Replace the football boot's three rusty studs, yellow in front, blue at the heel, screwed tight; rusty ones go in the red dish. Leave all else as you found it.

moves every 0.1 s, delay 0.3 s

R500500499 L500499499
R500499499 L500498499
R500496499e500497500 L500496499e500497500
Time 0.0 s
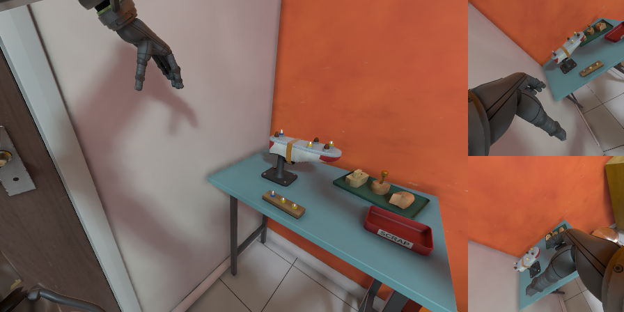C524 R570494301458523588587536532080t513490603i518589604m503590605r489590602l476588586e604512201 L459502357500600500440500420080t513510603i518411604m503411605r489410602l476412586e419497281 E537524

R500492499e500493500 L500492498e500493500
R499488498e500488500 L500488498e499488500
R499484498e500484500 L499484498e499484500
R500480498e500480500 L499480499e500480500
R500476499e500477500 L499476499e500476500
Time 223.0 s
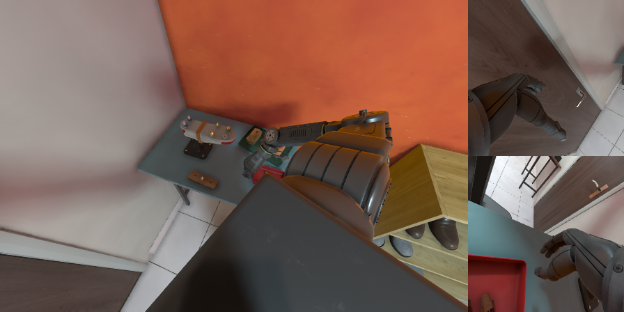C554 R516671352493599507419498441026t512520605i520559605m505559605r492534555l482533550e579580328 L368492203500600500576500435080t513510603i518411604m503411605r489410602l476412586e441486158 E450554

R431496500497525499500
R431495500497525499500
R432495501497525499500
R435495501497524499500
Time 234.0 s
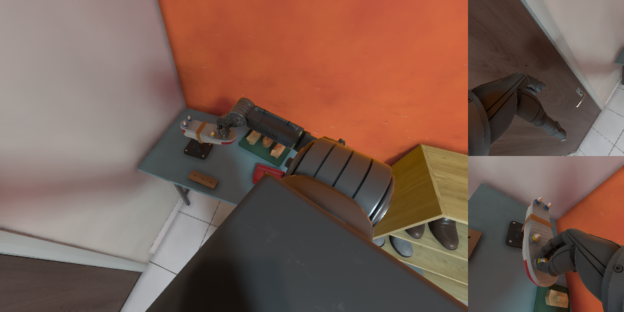C554 R488640382501600500442501581008t512528605i520547605m506551605r491536547l482535543e565601323 L368492203500600500576500435080t513510603i518411604m503411605r489410602l476412586e442486158 E450554

hold
hold
hold
Rt502510497i498495498m499495498
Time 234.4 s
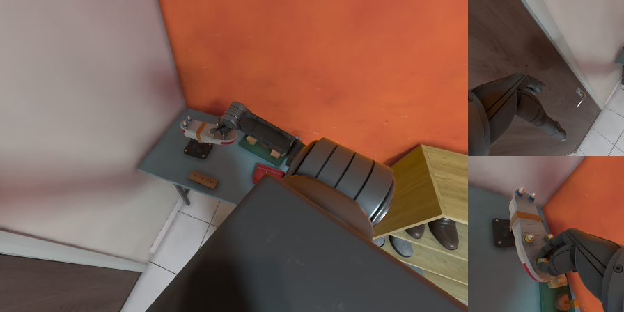C554 R489640382501600500464500593008t512528605i520547605m506551605r491536547l482535543e560606320 L368492203500600500576500435080t513510603i518411604m503411605r489410602l476412586e442486158 E450554

Rt501503499i499498499m500498499
Rt500499500i500501500m500501500
Rt500499500
Rt500498500i500502500m500502500
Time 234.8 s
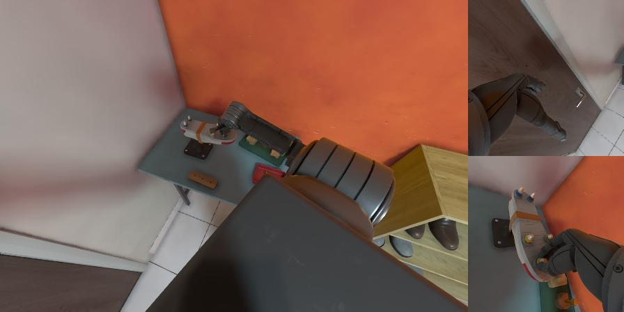C554 R489639382501600500464501593009t513528605i520547605m506552606r491536547l482535543e560606320 L368492203500600500576500435080t513510603i518411604m503411605r489410602l476412586e442486158 E450554

Rt500497500i500502500m500502500
Rt500494500i500507500m500505500r500499501l500500501
Rt500494500i500508500m500505500
Rt500496500m499503500r500498505l500498504
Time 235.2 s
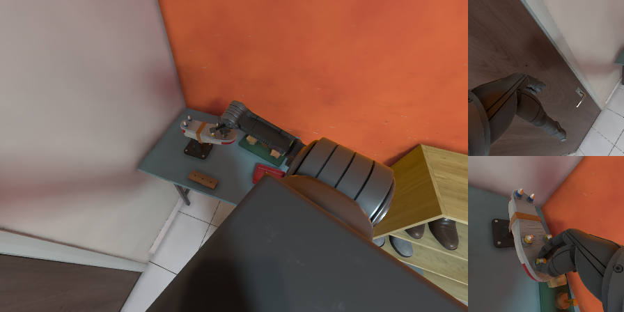C554 R488639382501600500464500593012t513526605i520549605m506554606r491536547l482535543e560605321 L368492203500600500576500435080t513510603i518411604m503411605r489410602l476412586e442486158 E450554

Rr500499504l500499503
Rt500500499l501498505
Rr500501503
R501499500500497500500r500501503l501499503
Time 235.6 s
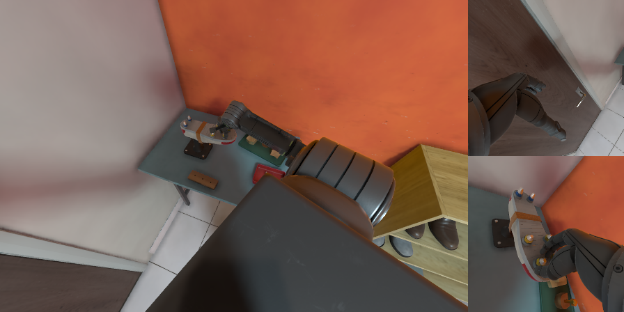C554 R488639382501600500464500593024t513521605i520557605m506558606r492534550l482534545e560605321 L368492203500600500576500435080t513510603i518411604m503411605r489410602l476412586e442486158 E450554

R501500500500483500500
R501500500500466500500r500500502l500500501
R502499500500453500500
R502499500500447500500r500499501
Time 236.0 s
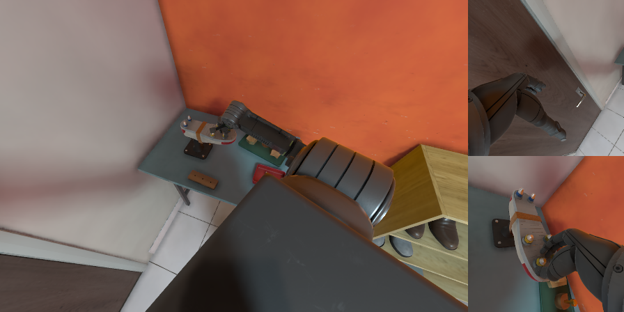C554 R488639382501600500463500593024t513521604i520557605m505558606r492535554l482532549e560605321 L368492203500600500576500435080t513510603i518411604m503411605r489410602l476412586e442486158 E450554

R502499500500445501500e514465522
R502499501500447502500
R503500508500462502500
R503502514499478502500t500502500i500498500m500497499
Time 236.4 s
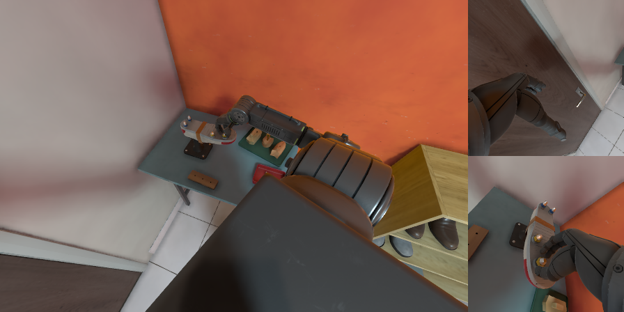C554 R488639382502600500422502563024t513521604i520557605m505558606r492534555l482532550e567597325 L368492203500600500576500435080t513510603i518411604m503411605r489410602l476412586e442486158 E450554

R500503514t500505499i499497499
R495502507t502520494i498490497m500489496r500500498l500501499
R490500488t500502500i499499500m500499500r500499500l500501500
R489499472t501514495i499493498m500493497r500500499l500500499
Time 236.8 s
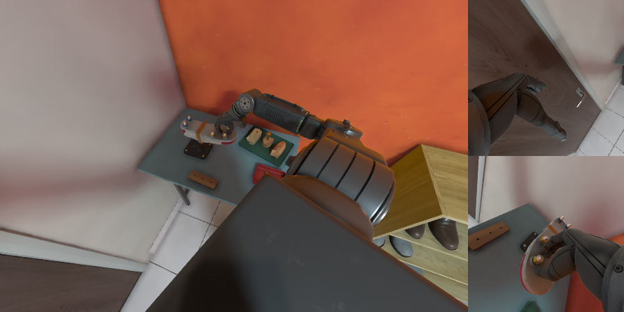C554 R489640385500600500404500527022t513522604i520557605m505557605r492534555l482532550e567590331 L368492203500600500576500435080t513510603i518411604m503411605r489410602l476412586e442486158 E450554

R497499467t501491503i501504502m500505502r500500501l500500501
R507499471t508492503
R512499487t515490505
R512499507t514497502
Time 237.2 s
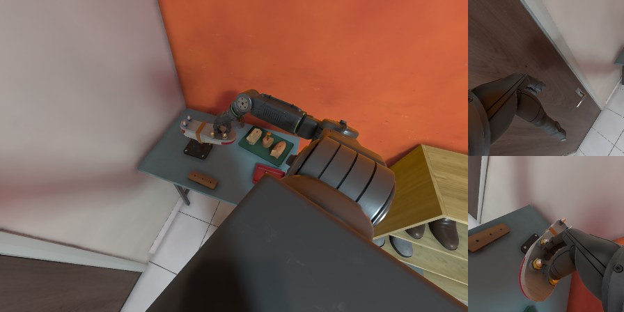C554 R486640382500600500403500526007t501530601i519550604m505551603r492534555l482533549e565591331 L368492203500600500576500435080t513510603i518411604m503411605r489410602l476412586e442486157 E450554

R511499525t503500500i500501500
R508501532t500502500
R500501524t497502499m500497499
R490501510
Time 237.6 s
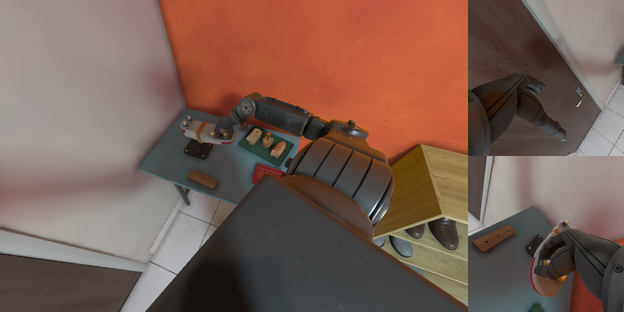C554 R490640381500600500403500526023t515521605i520555605m505558606r492534555l482533550e570589330 L368492203500600500576500435080t513510603i518411604m503411605r489410602l476412586e442487159 E450554

R484499486
R484498469
R495498465
R507498473t503503500
